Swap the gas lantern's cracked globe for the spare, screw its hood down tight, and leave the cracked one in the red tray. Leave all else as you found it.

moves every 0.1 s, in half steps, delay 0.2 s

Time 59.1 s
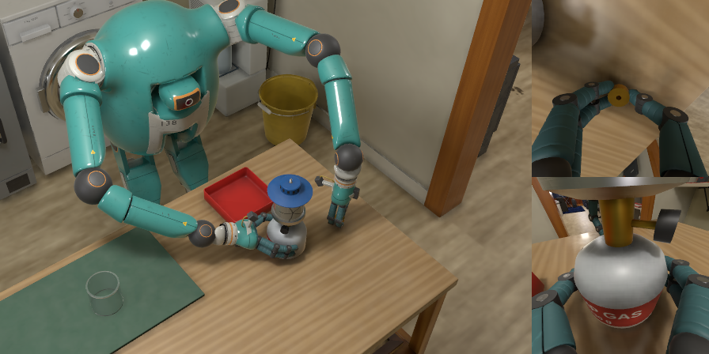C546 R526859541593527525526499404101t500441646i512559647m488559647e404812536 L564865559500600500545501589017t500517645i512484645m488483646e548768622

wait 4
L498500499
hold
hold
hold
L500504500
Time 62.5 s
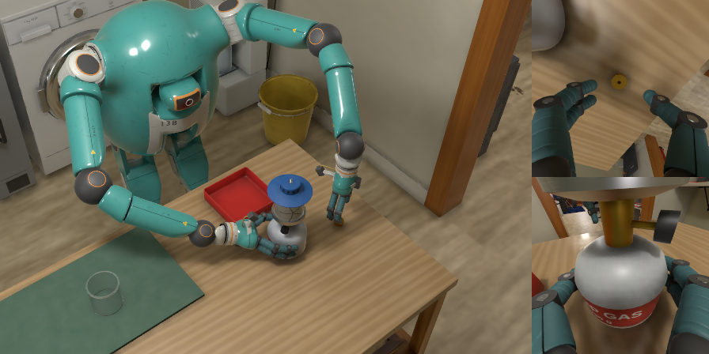C546 R526859540593527525526500404101t500441646i512559647m488559647e404812536 L563854559500600499545501589063t500540645i512462647m488459646e548761624

L493392495502508501500
L492394494500510500500
L492390494500510500500
L484396491502510501500
L475396487500510500500
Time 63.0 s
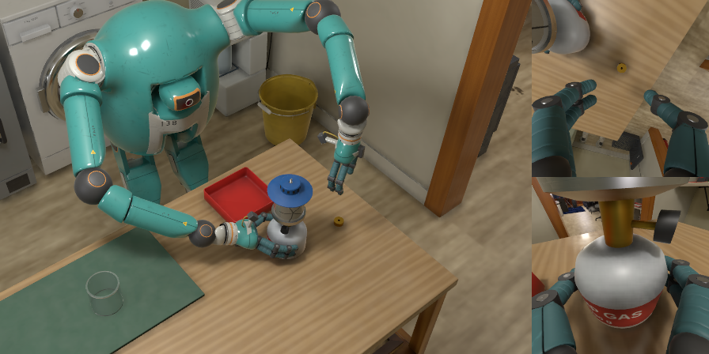C546 R526859541593527525526500404101t500441646i512559647m488559647e404812536 L562824558500600499551501586064t500541645i512460647m488459646e546746629

L455414476500512500500
L435432464500514500500
L417460455502514501500
L408482451500514500500
L406498450500512500500e448496456
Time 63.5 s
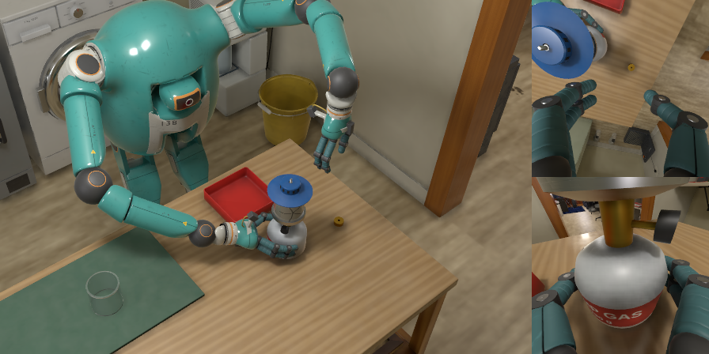C546 R526859541593527525526500403101t500441646i512559647m488559647e404812536 L552799553500600499560501580065t500541645i512460647m488459646e539737627

L413502454500510500500
L430502464500510500500
L452502474
L475500487500502500500
hold
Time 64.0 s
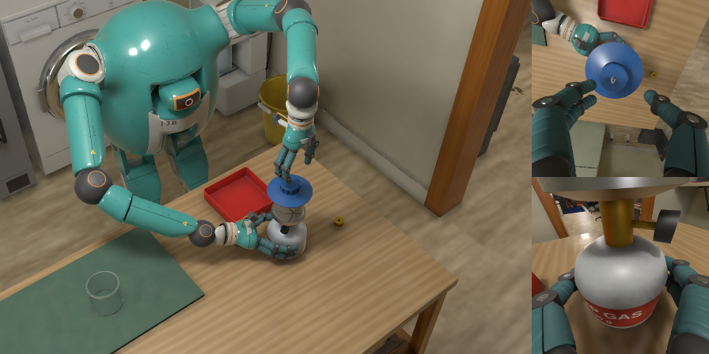C546 R526859541593527525526500404101t500441646i512559647m488559647e404812536 L528797540500600500569500572065t500541645i512460647m488459646e526737616

L500500500
hold
Lt500498500i500502500m500503500
L502514501t500496500i500503500
L501532503t500498500i500502500m500502500
L501542503
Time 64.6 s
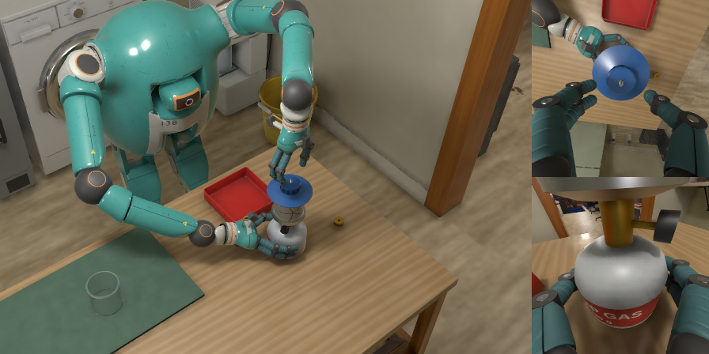C546 R526859541593527525526500404101t500441646i512559647m488559647e404812536 L526797539500600500570500572064t500541645i512460647m488460646e524738614

L501542503
L502536501
L502528501
L500518500
hold
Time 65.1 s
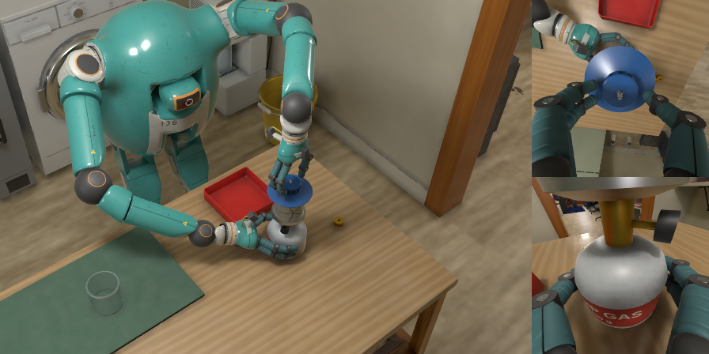C546 R526859541593527525526500404101t500441646i512559647m488559647e404812536 L526807540500600500570500572060t500539645i512462647m488462646e526740614

hold
Lt500498500i500503500m500502500
Lt500489500i500511500m500511500
Lt500489500i500511500m500512500
Lt500496500i500503500m500503500
Lt500492498i500507498m500505499
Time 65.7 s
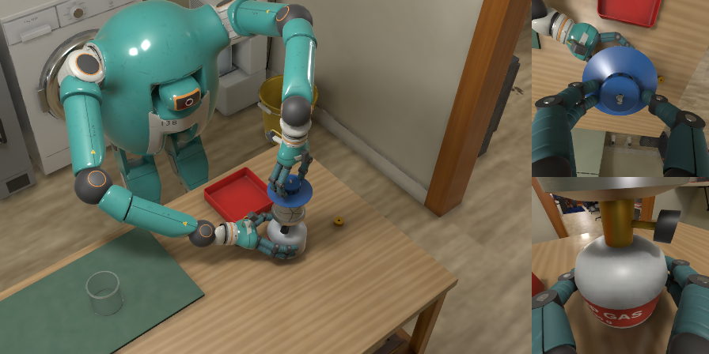C546 R526859541593527525526500403101t500441646i512559647m488559647e404812536 L526810540500600500569500572058t500538645i512464647m488463646e527741614

Lt500485496i500512497m500509498
Lt500483495i500513496m500511497
Lt500482495i500515496m500513497
hold
Li500515497
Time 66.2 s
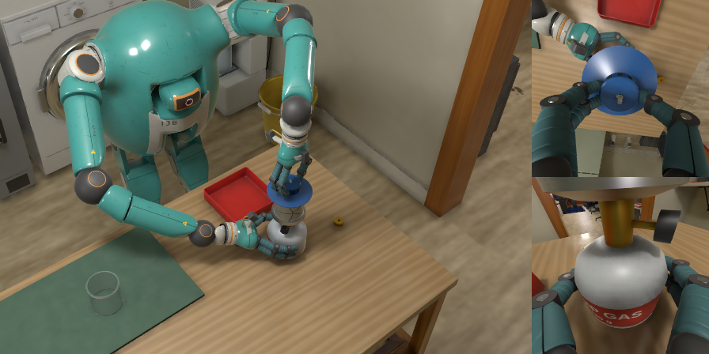C546 R526859541593527525526500404101t500441646i512559647m488559647e404812536 L526810540500600500569500572044t500530645i512469646m488470646e527741614

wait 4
L499498502
hold
hold
hold
L500488500
R500498500 L500474500
R500490500 L498462499
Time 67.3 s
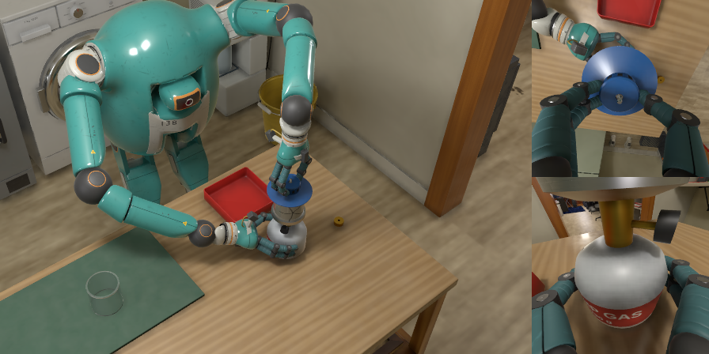C546 R526859541593527525526500404101t500441646i512559647m488559647e404812536 L526809540500600500569500572044t500530645i512470646m488471646e527741614

R500484500t500527501i500481501m500479501 L499458502
Rt500509501i500493501m500493501 L502444501
Rt500499500i500501500m500501500 L508438506
Rt500498500i500502500m500502500 L535454524
Rt500497500i500503500m500503500 L565478543
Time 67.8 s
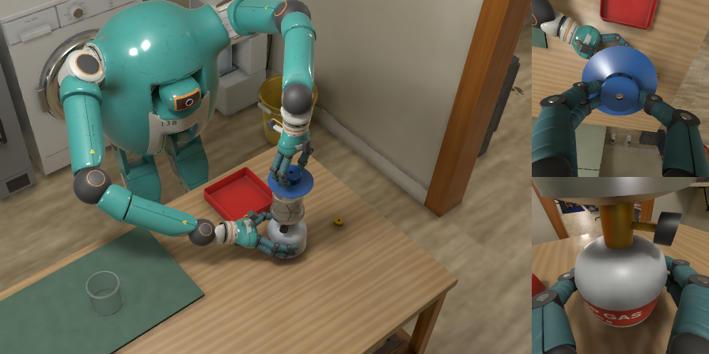C546 R526857540593527525526499403102t500440646i512559647m488559647e404811535 L526799540500600500569500572044t500530645i512470646m488471646e525738615

Rt500496500i500505500m500504500 L586494552
R498502499t500490499i500510500m500510500 L591498555
R488488496i500507500m500507500 L588498556
R476472493t500495500i500504500 L588496556
R465448491499500504500t500499500 L584496554
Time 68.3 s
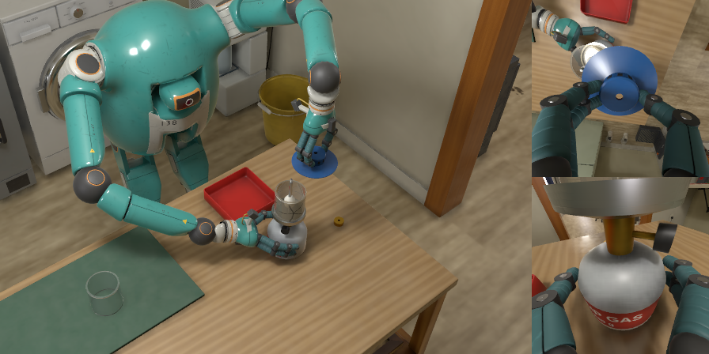C546 R526856541593527525526499404111t500436646i512564647m488564646e404810535 L541792549500600499569501572044t500530645i512470646m488471646e534734625

R464426489498500510500 L581498549e529502535
R478406492497500518500e495356472 L561498538e517502524
R497400498498500523500t500506500i500496500m500495500e525330485 L539498525e511502515
R518410503498500520500t500512500i500488500m500488500e547344506 L521502512e507504507
R535416505497500515500t500508502i500494502m500494502e557370523 L506496502500500500500e501498503
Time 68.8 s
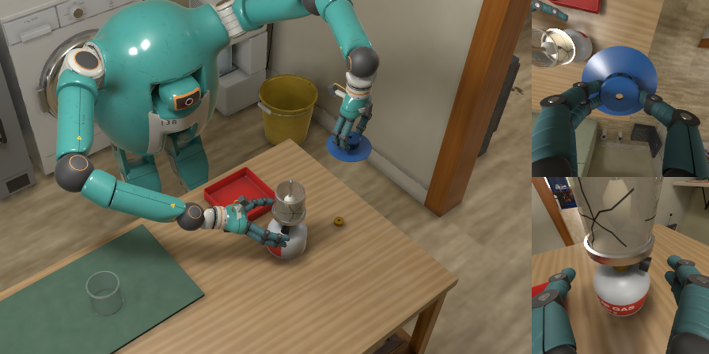C546 R519840538591533525526500403124t500429645i512570647m488570646e397790529 L565791564500600499570501572044t500530645i512470646m488471646e544735636

R538442509t500499500i500499500m500498500e556416524
R530468509t500499500i500497500m500496500e541454518
R518488505t500500499i500498499m500498499e522482510 L500500500
Rt500503499i500497499m500497499e508494503
Rt500504500i500501500m500501500
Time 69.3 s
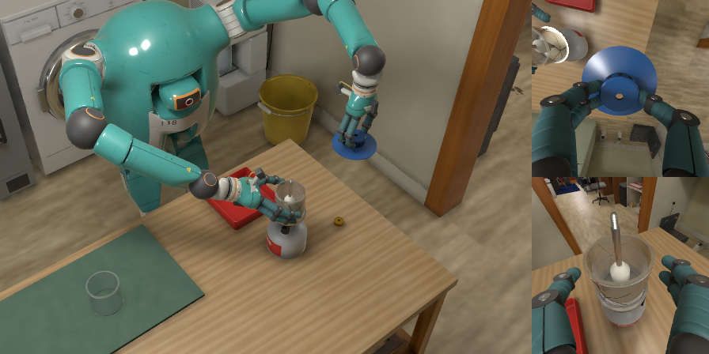C546 R525823540586544524526502403109t500436646i512562647m488561647e410761533 L567792565499600500570501572044t500530645i512470646m488471646e544736636

Rt500513501i500491501m500490501
Rt500502500i500496500m500496500
R498510499t500508499i500490499m500489499
R497520501t500506499i500491499m500490499
R500514500t500508500i500489500m500489500
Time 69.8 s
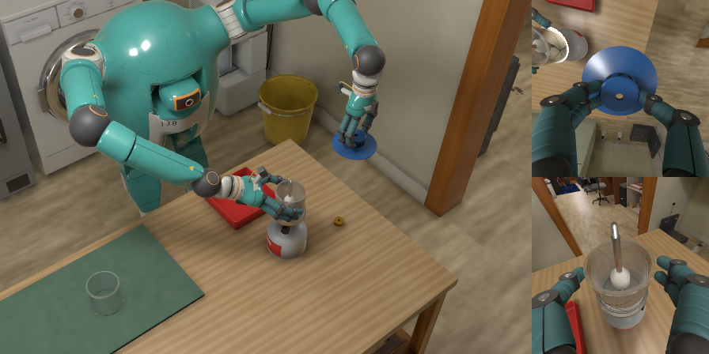C546 R526822540586544524526502403092t500445646i512555647m488554647e411760533 L567792565499600500570501572044t500530645i512470646m488471646e544735637

R500504500t500506500i500489500m500495500
Rt500503500i500495500m500499500
Rt500497500i500499500m500499500
Rt500503500i500496500m500494500
Rt500508500i500492500m500490500
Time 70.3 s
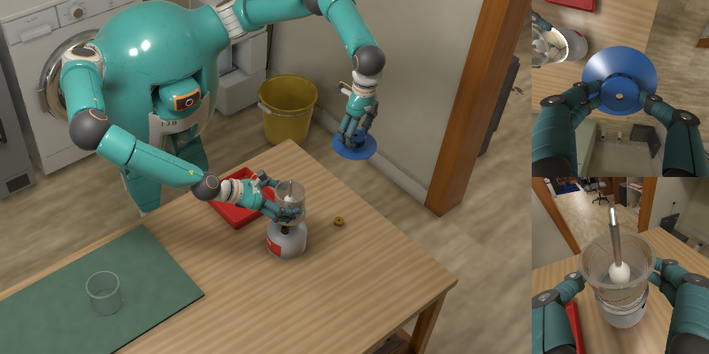C546 R526825540586544524526501403076t500451646i512544647m488545646e410762533 L567792565499600500570501572044t500530645i512470646m488471646e544736636

Rt500511500i500490499m500489500
Rt500512500i500488499m500487499
R501492503t500513499
R501480503
R501466503e506462512
R500456500e504454515
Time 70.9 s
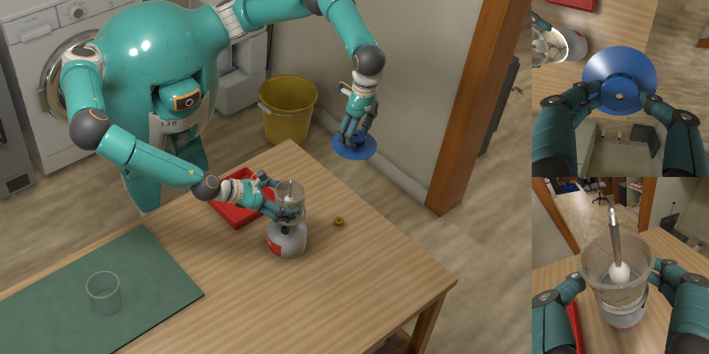C546 R526825540586545524526501403074t500451646i512542647m488543647e411762533 L567792565499600500570501572044t500530645i512470646m488471646e544736636

R501440498
R499422497
R500406500
R500396500
R488404514
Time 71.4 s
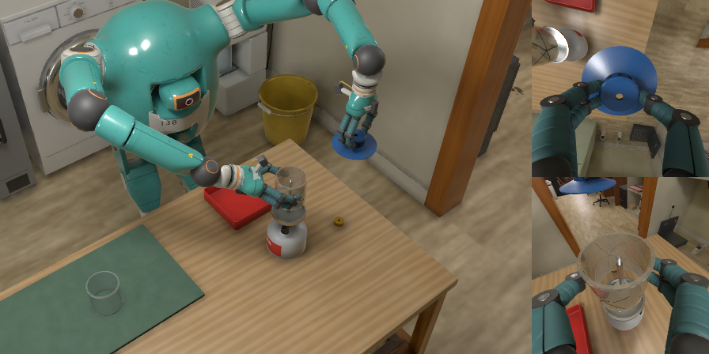C546 R526813540586544524526502403074t500451645i512542647m488543647e411749537 L567792565499600500570501572044t500530645i512470646m488471646e544735636

R469424537
R450454558e450446524
R438484572500498500500
R436516575500496500500
R439540570500494500500
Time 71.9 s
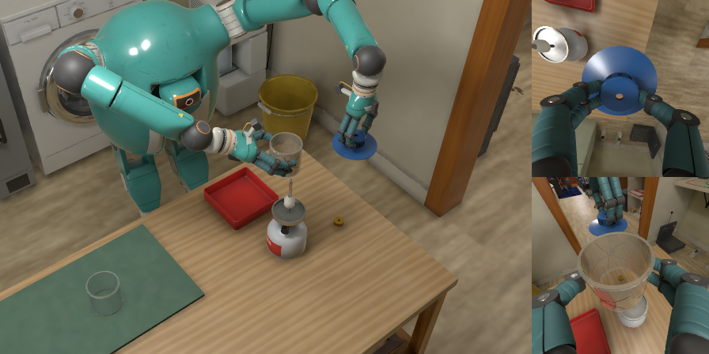C546 R520789547586544523525502403074t500451645i512542647m488543647e403730545 L567792565499600500570501572044t500530645i512470646m488471646e544735636

R447564558502490501500
R459584545502486501500
R469594534500486500500
R474596531500486500500
R472598529502484501500
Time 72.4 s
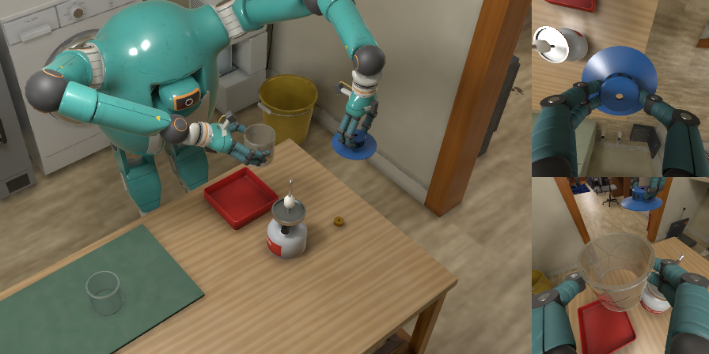C546 R505802565584545530532502405074t500451645i512541647m488543647e389742537 L567792565499600500570501572044t500530645i512470646m488471646e544735636

R472602529502484501500
R475596529500486500500
R476592527500486500500
R480576522500488500500
R484556516500492500500
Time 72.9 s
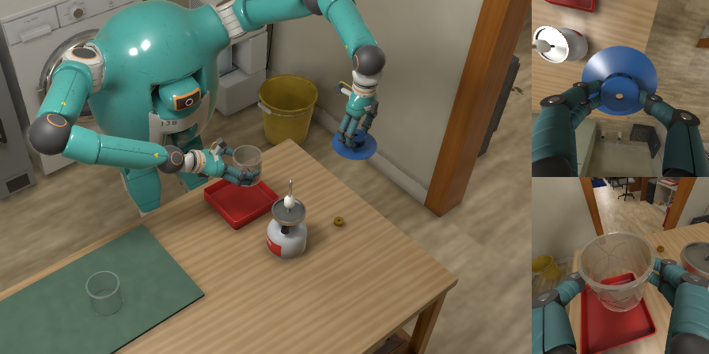C546 R497828573579545541545502411074t500451645i512541647m488543647e389766529 L567792565499600500570501572044t500530645i512470646m488471646e544735636

R490532510500496500500
hold
hold
hold
R500518500502500501500
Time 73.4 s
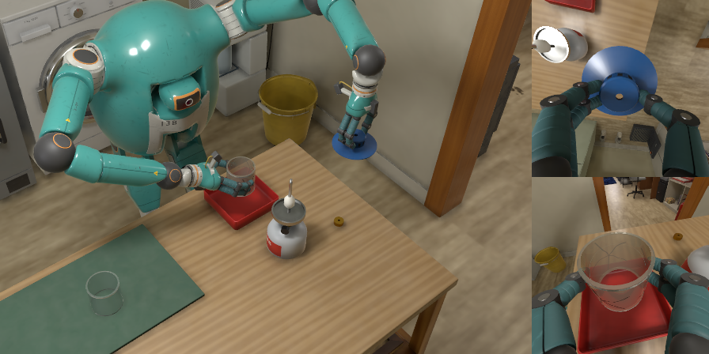C546 R494841577577545546551502414074t500451645i512541647m488543647e389776528 L567792565499600500570501572044t500530645i512470646m488471646e544735636

R499538497
R501556496503500499500
R502562497
R500552500
R500536500
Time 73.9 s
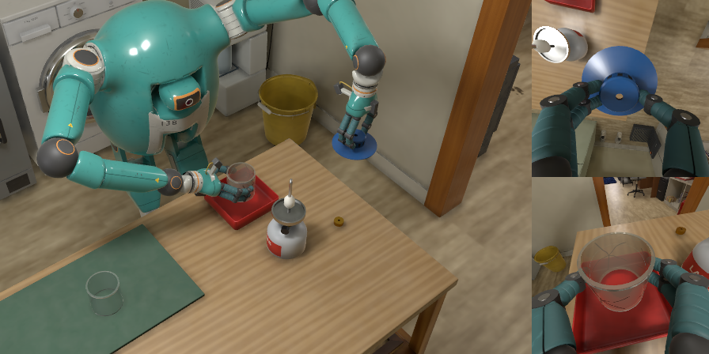C546 R494849577577544547551503414074t500451645i512541647m488543647e390782528 L567792565499600500570501572044t500530645i512470646m488471646e544735636

R500524500
R500518500
R498510499
hold
R499506497502500501500
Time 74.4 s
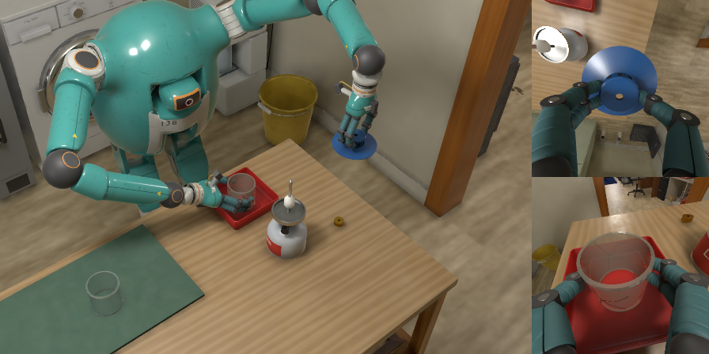C546 R494858577577544547551503414074t500451645i512541647m488543646e391791528 L567792565499600500570501572044t500530645i512470646m488471646e544735636

hold
hold
R500500500500500500500
hold
hold
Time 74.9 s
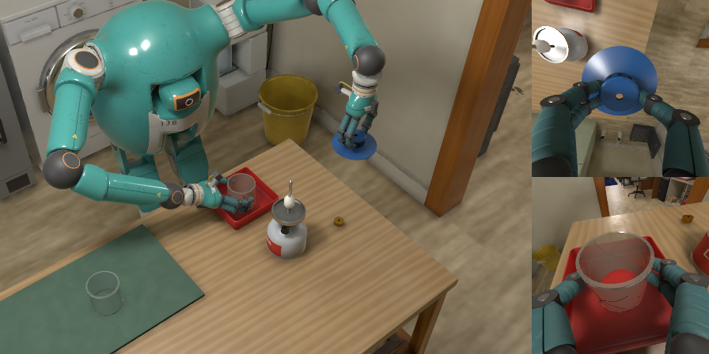C546 R494858577577543547551503414074t500451645i512541647m488542646e391791528 L567792565499600500570501572044t500530645i512470646m488471646e544735636

hold
R500500500500500500500
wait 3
Rt500513500i500491499m500490499
Rt500506500i500496500m500495500
Rt500499500i500501500m500501500
Rt500498500i500502500m500502500
Rt500497500i500503500m500503500
Rt500497500i500504500m500504500
Rt500493500i500511500m500510500
Rt500496500
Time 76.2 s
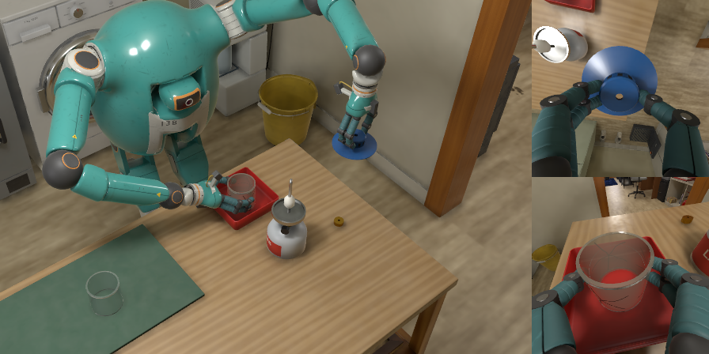C546 R494858577577543547551503414079t500448645i512543647m488545646e391791528 L567792565499600500570501572044t500530645i512470646m488471646e544735636

Rt500499500m500506500
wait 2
Rt500501500
Rt500502500i500499500m500499500
R498492499502500501500t500494500i500506500m500506500
R495478497501502503500
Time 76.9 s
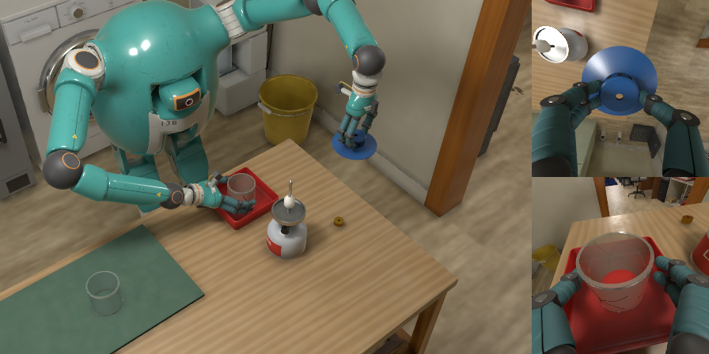C546 R494858577577543547551503414092t500445645i512554647m488554647e391791528 L567792565499600500570501572044t500530645i512470646m488471646e544735636

R492452494i500506500
R489424495t500498500
R482410487
R472412478m500501500
R454434461500502500500
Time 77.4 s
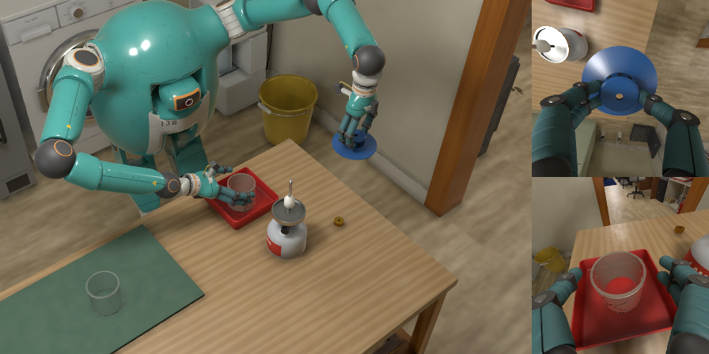C546 R492845575577544547550503414103t500439645i512560647m488559647e388781528 L567792565499600500570501572044t500530645i512470646m488471646e544735636

R434468444500506500500
R423492435502506501500
R421500431500506500500
R421500431500506500500
R420502433500506500500
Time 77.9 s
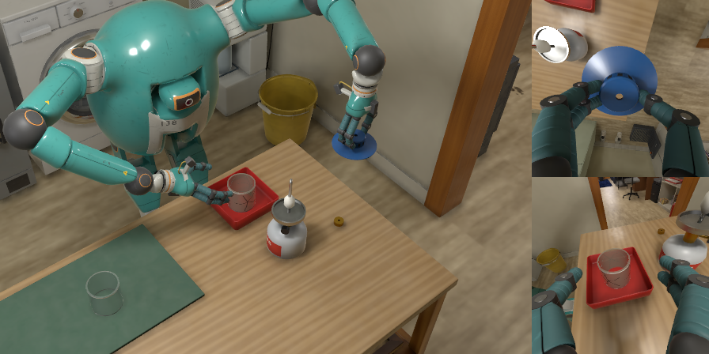C546 R476834562579544543547504412104t500439645i512560647m488560647e374762531 L567792565499600500570501572044t500530645i512470646m488471646e544735636

R423502432499506502500
R421502431499506502500e439498526
R423500432500506500500e439508526
R421502431500508500500e439510526
R421502431499508502500e449510525
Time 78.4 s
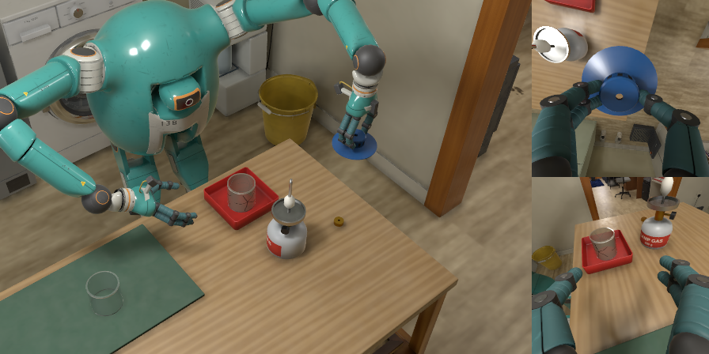C546 R455834543581544538541503409104t500439645i512560647m488560647e357757538 L567792565499600500570501572044t500530645i512470646m488471646e544735636

R423500432499506502500e458510522
R423500432500506500500e465510519
R421502431500508500500
R421502431500508500500
R423500432500506500500
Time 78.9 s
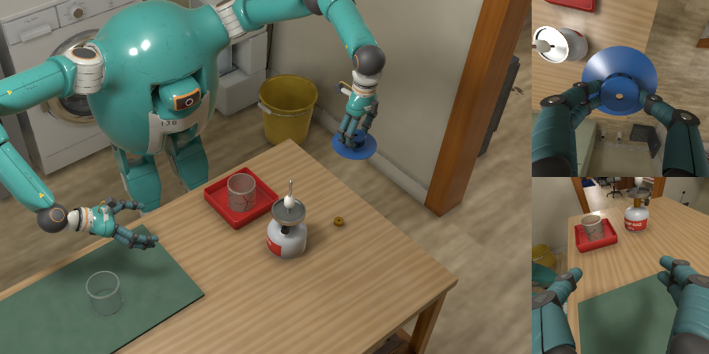C546 R434834523584544532535503406104t500439645i512560647m488560647e344760544 L567792565499600500570501572044t500530645i512470646m488471646e544735636

R423500432499508502500
R425500433499508502500
R423500432500506500500
R421502431500506500500
R423502432500508500500
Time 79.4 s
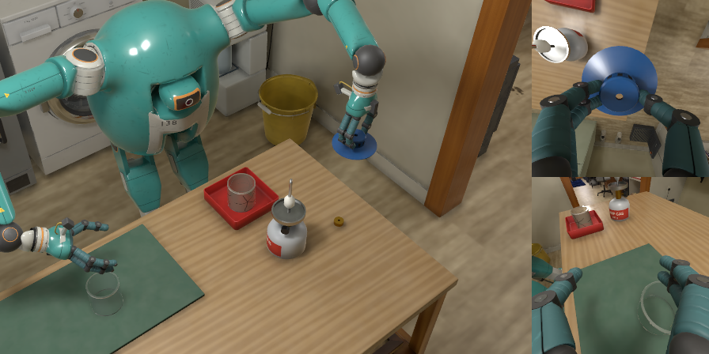C546 R414834506585545527528503404104t500439645i512560647m488560647e341763546 L567792565499600500570501572044t500530645i512470646m488471646e544735636

R426506432500508500500
R438522438499506502500
R457546446499506502500
R481552465
R502546487
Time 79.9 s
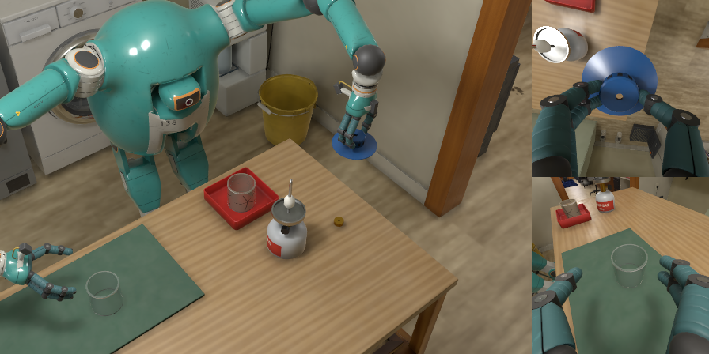C546 R393838487587545521522503403104t500439645i512560647m488560647e347772540 L567792565499600500570501572044t500530645i512470646m488471646e544735636

R508528498498502499500
R504512501
hold
hold
hold
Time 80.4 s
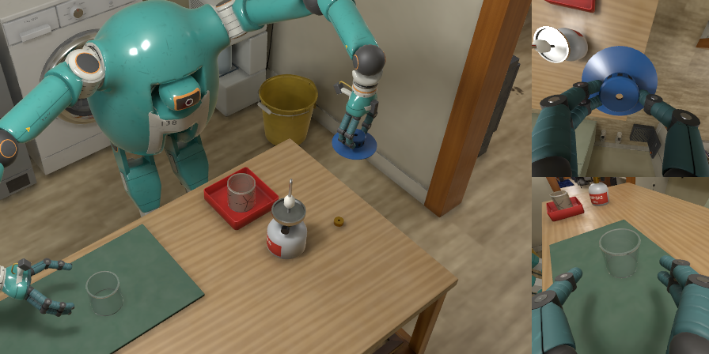C546 R393846483587545519520502402104t500439645i512560647m488560647e352783536 L567792565499600500570501572044t500530645i512470646m488471646e544735636

R502500501
R513506502
R527514504
R543522508
R551526511
R551524511
